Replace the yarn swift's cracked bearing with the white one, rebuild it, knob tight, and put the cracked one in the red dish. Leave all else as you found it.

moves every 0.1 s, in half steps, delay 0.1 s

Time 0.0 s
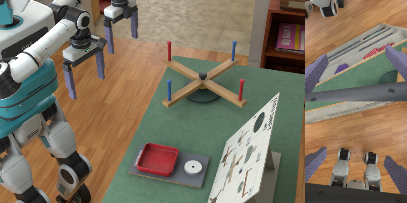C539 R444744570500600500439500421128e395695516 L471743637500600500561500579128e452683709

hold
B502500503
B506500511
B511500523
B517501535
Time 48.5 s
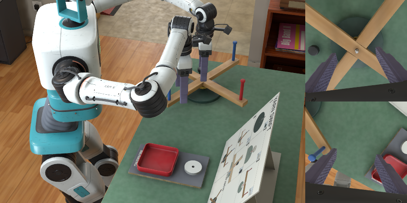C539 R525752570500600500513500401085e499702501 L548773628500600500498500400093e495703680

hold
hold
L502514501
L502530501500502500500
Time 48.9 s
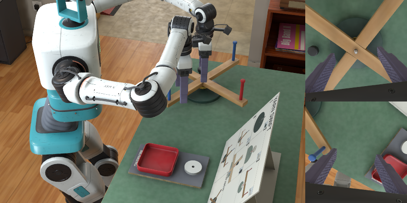C539 R525752570500600500513500401085e499702501 L549773628500600500498500400093e495703680

L500548500
L500554500500502500500
L500542500
L500524500
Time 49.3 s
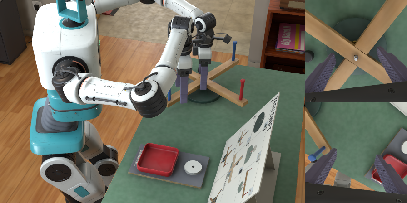C539 R525752570500600500513500401085e499702501 L549784628500600500497500400093e496708680

L500510500
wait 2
L500500500500500500460
L500500500500500500460
L500500500500500500460
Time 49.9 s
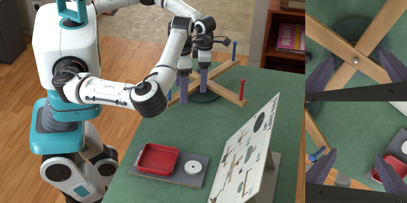C539 R525752570500600500513500401085e499702501 L549785628500600500497500400093e496709680

hold
L500500500500500500460
L500500500500500500490
L500500500500500500490
L500500500500500500490
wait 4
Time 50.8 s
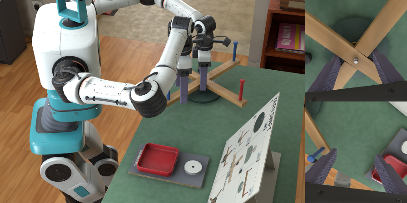C539 R525752570500600500513500401085e499702501 L549785628500600500497500400067e496709680

L500492500
L500482500
L500468500
L499458502
L498450506
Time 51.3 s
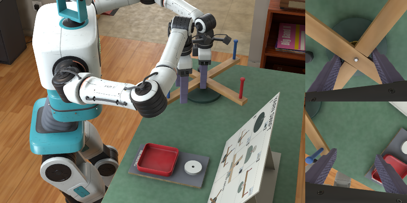C539 R525752570500600500513500401085e499702501 L549781628500600500497501400067e495706680

L494452513500498500500
L483466539500494500500
R500500504 L473482567500490500500
R508504523500496500500 L465492587499488502500
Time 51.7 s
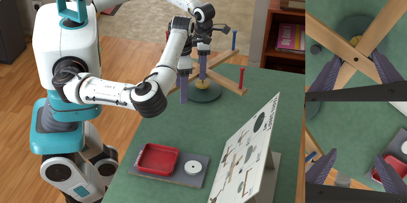C539 R525752570500600500513500401085e499702501 L547773632500600501499501400067e493703684

R519510547500492500500 L461496596499488502500
R532518577500486500500 L459498600499488502500
R542524601500480500500 L459498600499488502500e444492580
R546530611500478500500 L458498597501486503500e443496571
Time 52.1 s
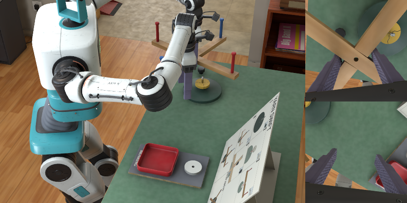C539 R530755583499600500521500402085e507702516 L537772655500600500509500400067e480701708

R547534614501478498500 L458498597502486501500e440504568
R548538612502480496500 L460498598502488501500e435508566
R546542611501480498500 L462496593499488502500e437508556
R545544607501480498500 L469498572499490502500e450506540
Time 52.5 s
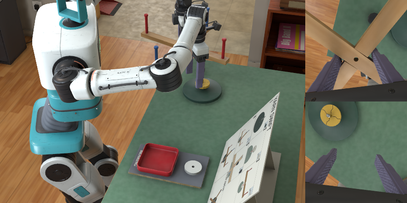C539 R540763608499600500536500407085e513706543 L528772677500600500519500402067e466703723

R541544596502482496500 L478498547502494501500
R530534572502486496500 L490498524
R520520545502492496500
R513508521
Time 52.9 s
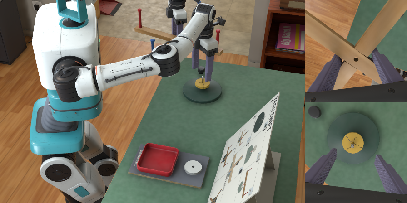C539 R547771626499600499547500412085e511710563 L524772686500600500523500403067e462704726

hold
R502500501
R500500500
R500502500
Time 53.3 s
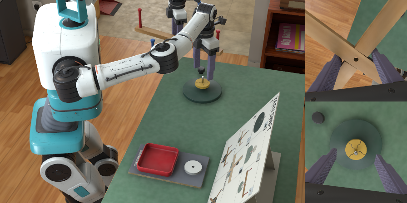C539 R549772628500600500548500412085e510710563 L525772686500600500523500403067e462704726

R500508500
R500518500500498500500
R499534497
R499546497
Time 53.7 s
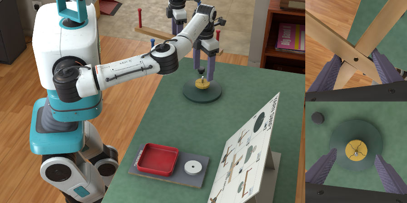C539 R549775628500600500549500413085e511712563 L525772686500600500523500403067e462704726

R500546500
R500538500
R499526502
R500516500
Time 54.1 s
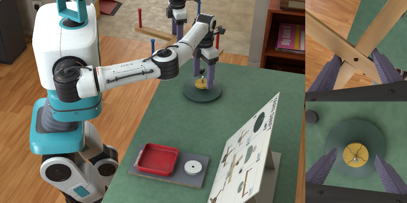C539 R549784628500600500549500413085e511716562 L525772686500600500523500403067e462704726

hold
hold
R500500500500500500460
R500500500500500500460
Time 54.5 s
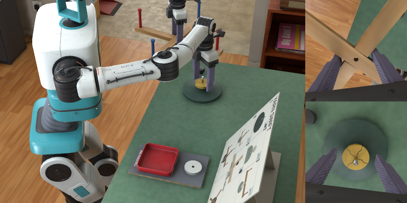C539 R549786628500600500549500413085e511717562 L525772686500600500523500403067e462704726

R498500499500500500460
R497498501502500501460
R500498500502500501460
R500500500500500500490
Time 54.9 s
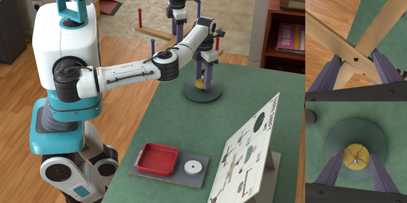C539 R549785628500600500549500413055e511717562 L525772686500600500523500403067e462704726

R500500500500500500490
R500500500500500500490
hold
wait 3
R500490500
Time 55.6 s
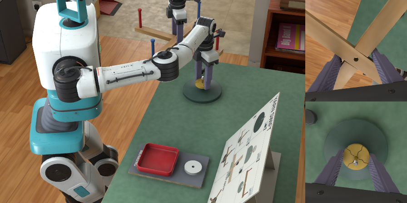C539 R549786628500600500549500413055e511717562 L525772686500600500523500403067e462704726

R500478500
R500464500
R498454499
R497450497
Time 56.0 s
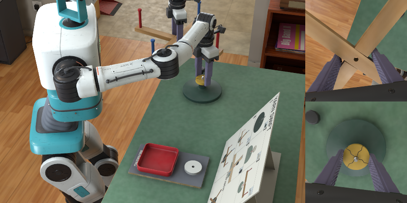C539 R549778628500600500549500413055e511713562 L525772686500600500523500403067e462704726

R494452489500504500500
R484466462500510500500
R471482431500516500500
R458494406499522502500
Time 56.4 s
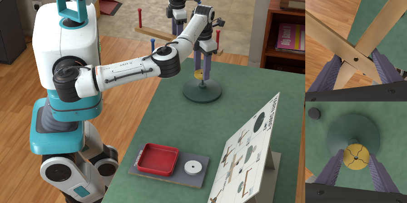C539 R545771620501600501542500409055e513709551 L525772686500600500523500403067e462704726

R449504391499528502500
R447508386499528502500
R447508386498528504500e479500378
R447508386498528504500e469500384
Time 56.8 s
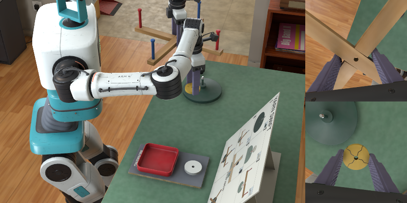C539 R535772599502600501526500403055e512709530 L525772686500600500523500403067e462704726

R447508386498528504500e460504387
R447508386498528504500e449504391
R447508386499530502500
R447508386499530502500
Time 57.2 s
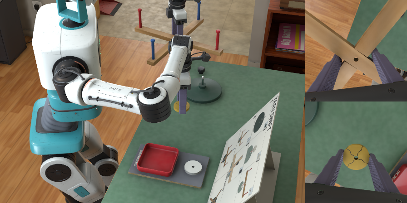C539 R523774571501600501501501400055e499710499 L525772686500600500523500403067e462704726

R447508386499528502500
R447508386498528504500
R448508388498528504500
R450508394497526501500
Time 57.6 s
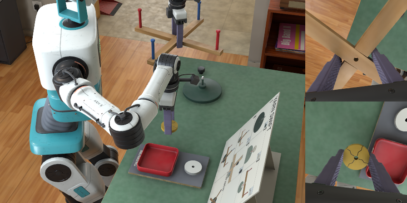C539 R513775549500600501483501402055e485713482 L525772686500600500523500403067e462704726

R456508405497524501500
R467506431499518502500
R480504456499510502500
R490502478
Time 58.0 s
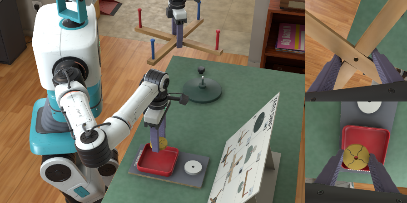C539 R504776531500600501467501406055e461717469 L525772686500600500523500403067e462704726

hold
hold
hold
R502508496
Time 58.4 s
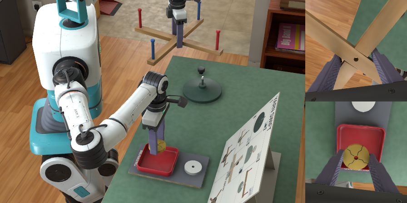C539 R504776530500600500467500406055e460718469 L525772686500600500523500403067e462704726

R501520492
R502536490
R502548490
R501550492
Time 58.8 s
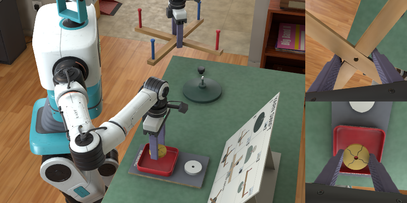C539 R504782528500600500467500406055e459718468 L525772686500600500523500403067e462704726

R500544496
R500532500
R500518500
hold
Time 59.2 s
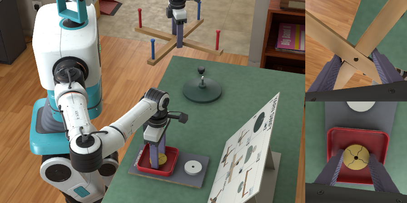C539 R504791527500600500467500406055e458720468 L525772686500600500523500403067e462704726

hold
hold
R500500500500502500515
hold
hold
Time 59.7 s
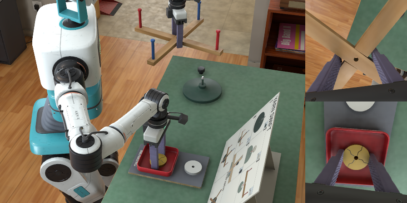C539 R504791527500600500466500406055e458720468 L525772686500600500523500403067e462704726

hold
hold
hold
R500492500
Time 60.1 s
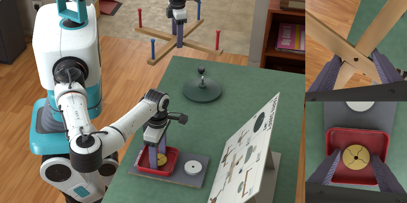C539 R504791527500600500466500406070e458720468 L525772686500600500523500403067e462704726

R500480500
R504464500
R512450497
R534452491e518486508
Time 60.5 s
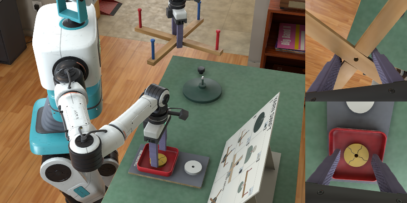C539 R505784527500600500466500406070e459719468 L525772686500600500523500403067e462704726

R567468485e538486514
R589486482500502500510e550488520
R598498479e555492524
R589502482498502499500
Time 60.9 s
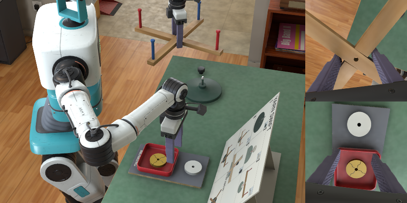C539 R520779524499600500465500406070e465717471 L525772686500600500523500403067e462704726

R563504486
R534504491499502497500
R515502496
hold
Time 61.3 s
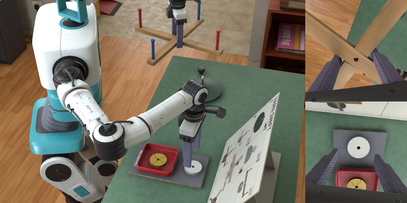C539 R532780521500600500464500407080e474716475 L525772686500600500523500403067e462704726

R500500500
hold
R501508498
R503520493
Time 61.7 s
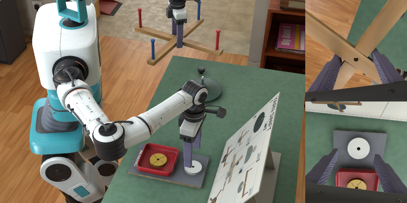C539 R532781521500600500464500407080e474716475 L525772686500600500523500403067e462704726

R505536489
R504550491
R502550494
R501534498
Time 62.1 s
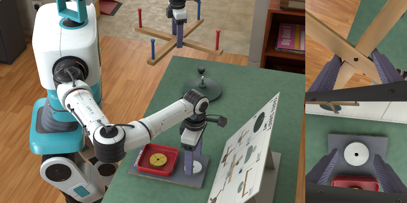C539 R533790519500600500464500407080e474719474 L525772686500600500523500403067e462704726

R500516500
hold
hold
R500500500500500500460
R500500500500500500460
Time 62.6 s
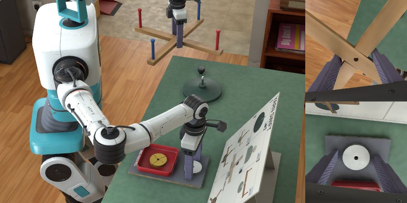C539 R533792520500600500464500407080e474719474 L525772686500600500523500403067e462704726

R500500500500500500460
R500500500500500500460
R500500500500500500460
R500500500500500500490
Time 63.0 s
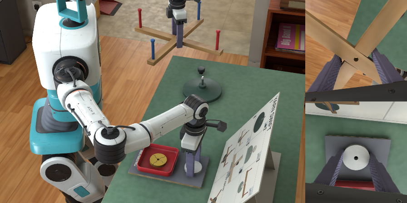C539 R533793520500600500464500407055e474719475 L525772686500600500523500403067e462704726

R500500500500500500490
R500500500500500500490
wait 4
R500486500
R500468500
R499450506
R500440520
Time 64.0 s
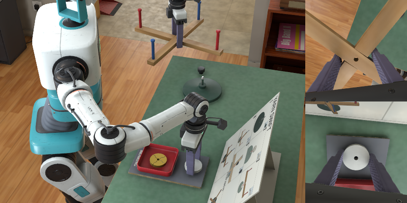C539 R534789520500600500464500407055e474719474 L525772686500600500523500403067e462704726

R506446551500502500500e533478521
R512458584500504500500
R516470605500504500500
R516476616502506501500
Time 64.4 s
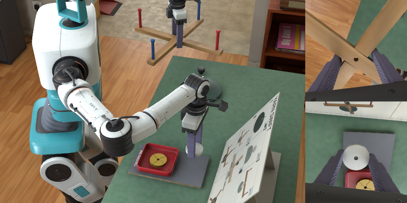C539 R535778530500600499463500407055e480715479 L525772686500600500523500403067e462704726

R516480620502506501500
R517482623502506501500e569482578
R518486621501506498500e562478583
R518488621501506498500
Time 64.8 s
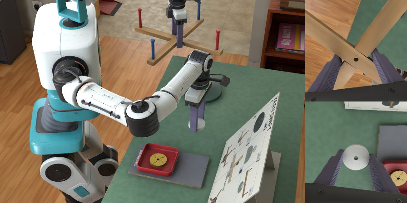C539 R539773557499600499458499409055e497711495 L525772686500600500523500403067e462704726

R516492620
R518494621503504499500
R518496621503506499500
R518498621501506498500
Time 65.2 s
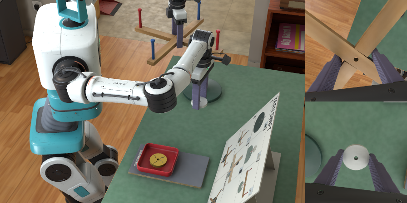C539 R543771587499600500454499411055e511708523 L525772686500600500523500403067e462704726

R518502621501506498500
R518504621501506498500
R517506612502506496500
R514508598502504496500
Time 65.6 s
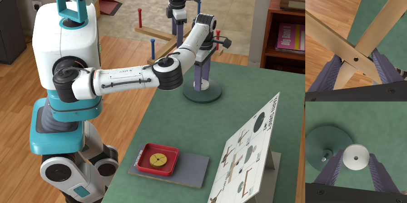C539 R546772614499600499450498413055e513709550 L525772686500600500523500403067e462704726

R511508570
R509504545503502499500
R507502520
hold
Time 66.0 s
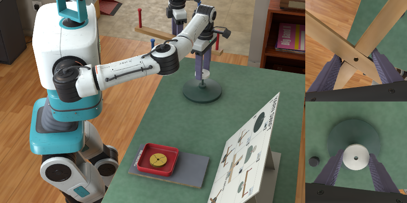C539 R548773627499600500448499414055e511710562 L525772686500600500523500403067e462704726

hold
hold
R500504500
R500508500
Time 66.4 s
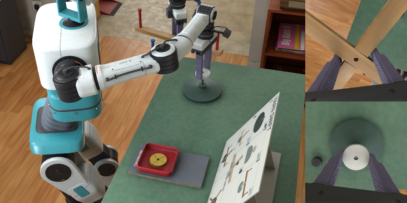C539 R548773628500600500448500414055e511710563 L525772686500600500523500403067e462704726

R501512498
R501514498
R500514500
R500510500
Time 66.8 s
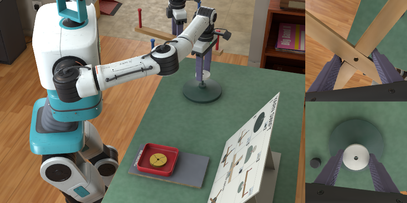C539 R549776627500600500448500414055e511711562 L525772686500600500523500403067e462704726

hold
hold
hold
R500504500
R500508500
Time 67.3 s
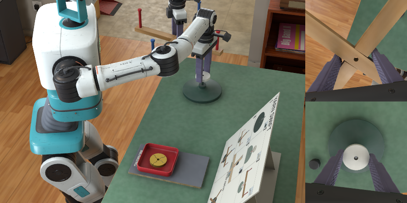C539 R549777628500600500448500414055e511712562 L525772686500600500523500403067e462704726

R500512500
R500512500
R500508500
hold
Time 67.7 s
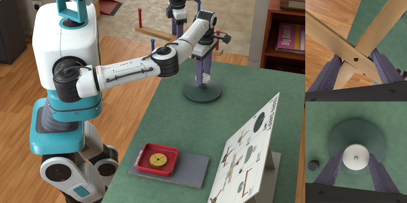C539 R549780628500600500448500414055e511713562 L525772686500600500523500403067e462704726

hold
hold
R498506499
R498516499
R500524500
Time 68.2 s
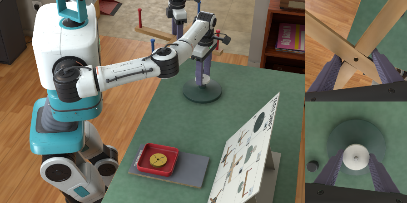C539 R549781627500600500448500414055e511714562 L525772686500600500523500403067e462704726

R500526500
R500522500
R500512500
R500504500
